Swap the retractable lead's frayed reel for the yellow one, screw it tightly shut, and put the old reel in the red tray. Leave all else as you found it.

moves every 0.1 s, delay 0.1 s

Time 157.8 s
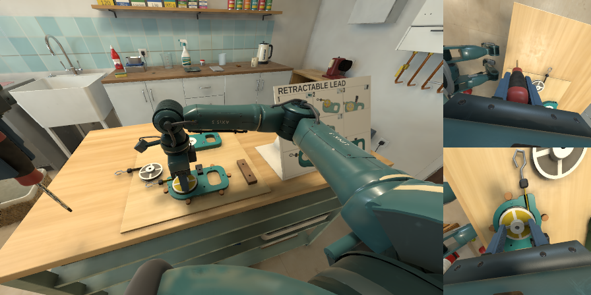C538 R470591322500600500471500596046e544545331 L416544291500600500472500596029e383494225

R501478504500501500540
R502475511500500500540
R505480524500500500540
R509490538500500500540
R512498548500500500540
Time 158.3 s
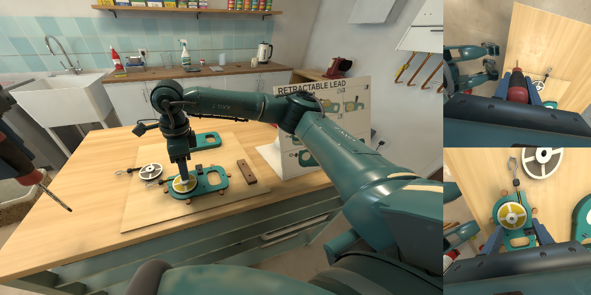C538 R471581327500600500471500596064e545540331 L416544291500600500472500596029e383494225

R512500551501500500537
R512500550
R511501550
R511501551
R511501550
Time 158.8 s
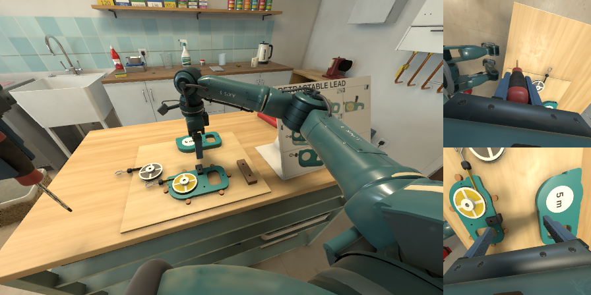C538 R477580354500600500471500596109e548539331 L416544291500600500472500596029e383494225

R512501549
R511502547
R508505536
R504510518
R501512506
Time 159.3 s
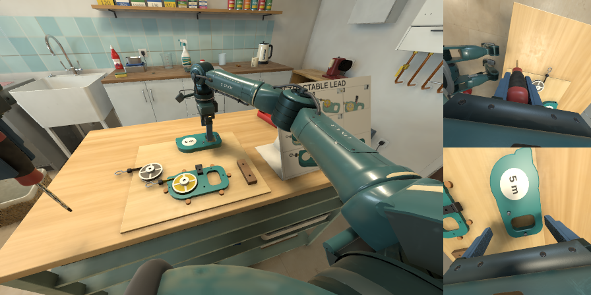C538 R483582379500600499471500596110e540538331 L416544291500600500472500596029e383494225

R500510502
R500506501
hold
hold
R500500500
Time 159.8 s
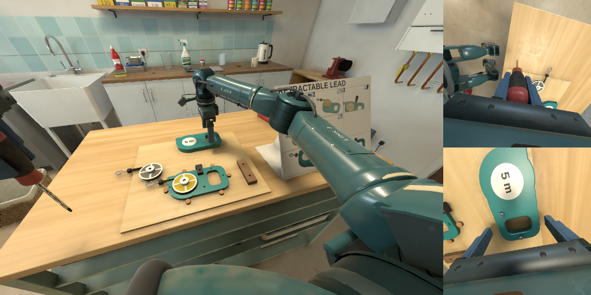C538 R483585380500600500471500596110e540540331 L416544291500600500472500596029e383494225

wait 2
R499509500
R499517500500500499500
R500520500
R500517500
R500510500
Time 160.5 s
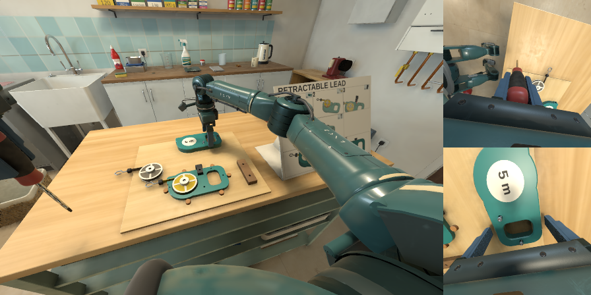C538 R483591381501600500471500596110e539542331 L416544291500600500472500596029e383494225

hold
hold
hold
R500500500499500500460
R500500500499500500460
R500500500500500500460
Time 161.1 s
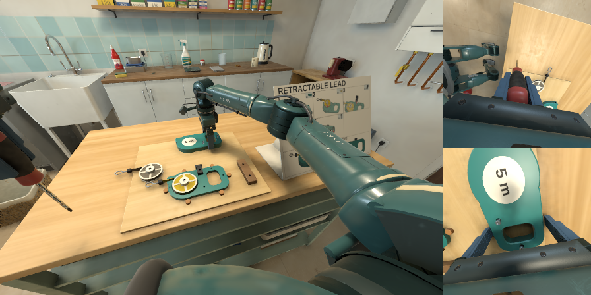C538 R483594381501600499471501596103e539544331 L416544291500600500472500596029e383494225

R500500500501500500460
R500500500500500500490
R500500500500500500490
R500495500500500500490
R500487500
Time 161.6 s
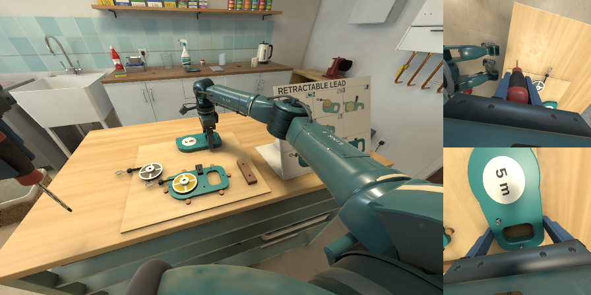C538 R483594381500600500471501596099e539544331 L416544291500600500472500596029e383494225

R500479499
R500476497
R501478489
R502485477
R504492466
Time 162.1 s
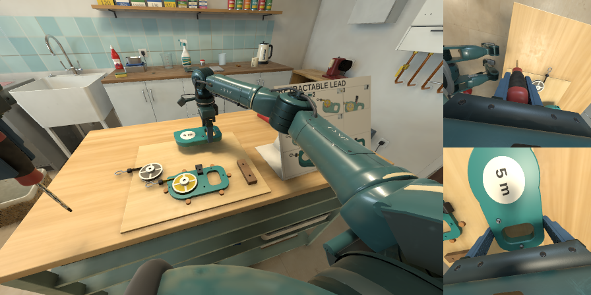C538 R483584378500600500471500596099e541539331 L416544291500600500472500596029e383494225

R505496457
R506499451
R506499450499499501500
R506499450
R505499449
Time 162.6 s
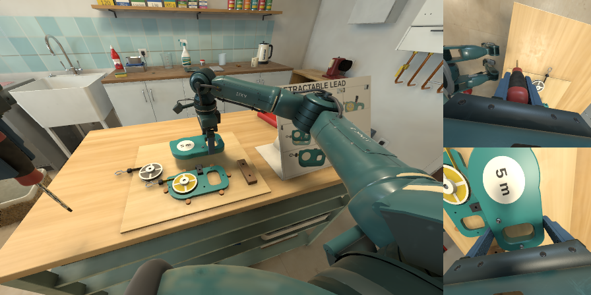C538 R486582355500600501471499596099e557540331 L416544291500600500472500596029e383494225

R505499450
R505499453
R504502463
R502506478
R501507490
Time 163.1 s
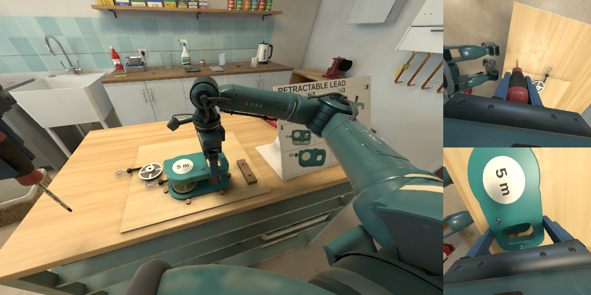C538 R489582330500600501470499596099e563542330 L416544291500600500472500596029e383494225

R500506495499500500500
R500504497
R500503499
R500501500
hold
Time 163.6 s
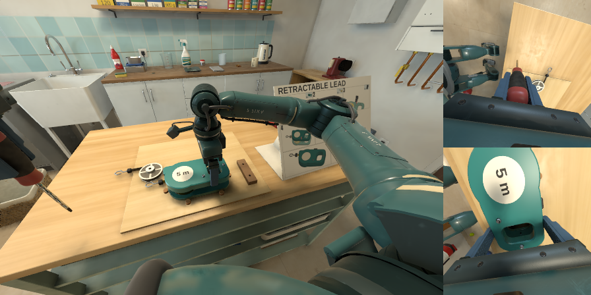C538 R489585328500600500471500596099e564543330 L416544291500600500472500596029e383494225

hold
R500504499500501500500
R499509499
R499511499500501500500
R500510499
R500509500
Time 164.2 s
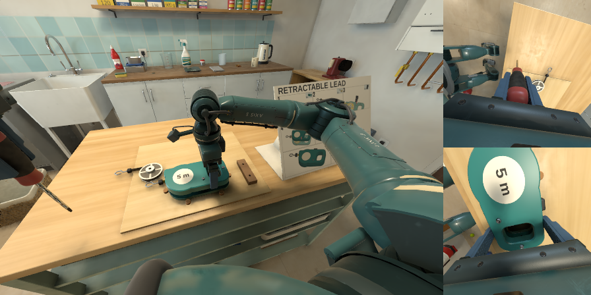C538 R489588327500600500472500596099e564545330 L416544291500600500472500596029e383494225

R500508500
R500505500
hold
hold
R500501500500500500511
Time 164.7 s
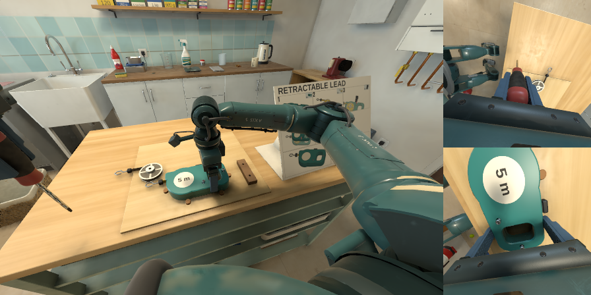C538 R489591327500600500472500596099e564546330 L416544291500600500472500596029e383494225

hold
hold
hold
R500495500
R500486500
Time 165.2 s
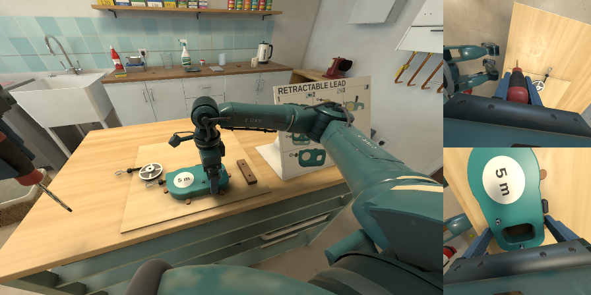C538 R489592327500600500472500596110e564546330 L416544291500600500472500596029e383494225

R501477500500500501500
R501471500500501503500
R505474499500503507500
R509485497500504512500
R512494496499505515500
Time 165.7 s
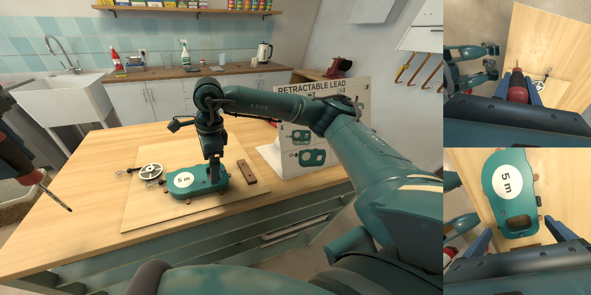C538 R490580327495600500474499597110e567542329 L416544291500600500472500596029e383494225

R513497496499506516500
R513498497499506517500 L505500502
R514498497499506517500 L514500505
R514498497499506517500 L526500510500499500500
R514497496499506516500 L537500515
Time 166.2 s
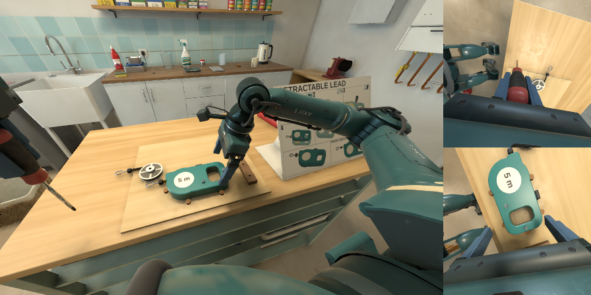C538 R498578325462593501487493599110e594547317 L420544293500600500472500596029e386492229

R514497496499506516500 L544501518500498500500
R514497497499506517500 L549501519
R514497497499506517500 L550501520500498499500
R514496497499506517500 L550500521500498499500e536488530
R515496497499506517500 L551501521501498500500e538490529
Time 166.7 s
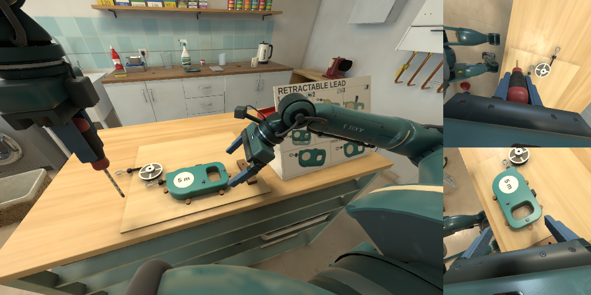C538 R505576322436576505500493600110e614545296 L445544303500600499469500595029e402485246

R515496497499506517500 L551501520501498500500e539495529
R515496497499506517500 L550501520500498499500
R515496497499506517500 L550500520500498499500
R515496497500506516500 L548501520501498500500
R514496498500505514500 L546503519501498500500
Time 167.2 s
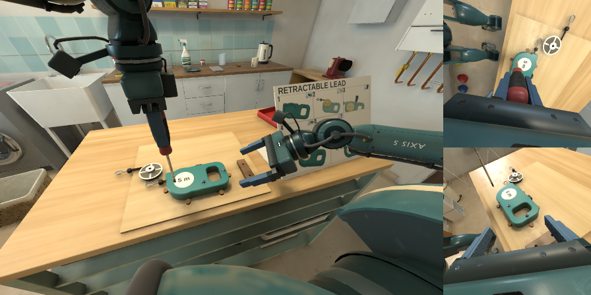C538 R513574320416552512513497599110e624535273 L473545314500600500465500594029e425484261

R511496499500504511500 L534508514
R508498500500503508500 L517513507
R504499499500502505500 L504513502
L500510501
R500500499 L500506501
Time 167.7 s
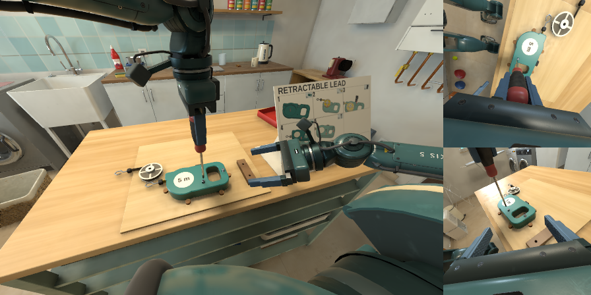C538 R517573320409538518520500598110e625535265 L485549319500600500464500593029e433487266

hold
hold
hold
L499502501500499500500
L498504502499499500500
L499505502
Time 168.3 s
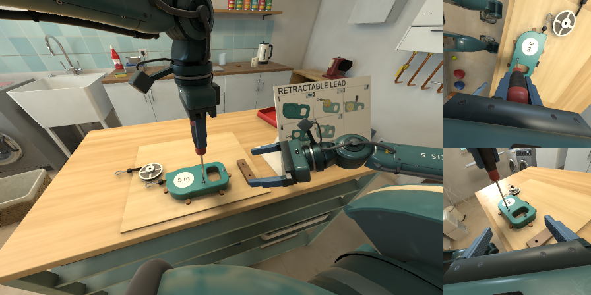C538 R517573320409538518519500598110e625535265 L485551319500600500463500593029e433488266

L500505501
L500505500
L500505499
hold
L500506500
